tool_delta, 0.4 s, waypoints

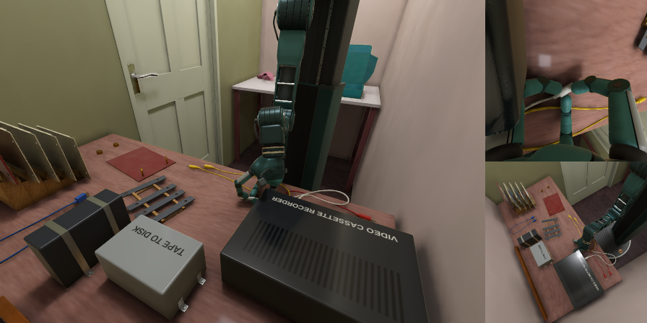R 26 434 497, -41 91 -1, -59 -26 77, 17, tips 0 -16 136, 15 9 136, -14 8 137. Base. Camera 438, 0 52 85, 100 -1 0

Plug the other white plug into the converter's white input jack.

R498500503499499500483t500505497i492496496m507496495
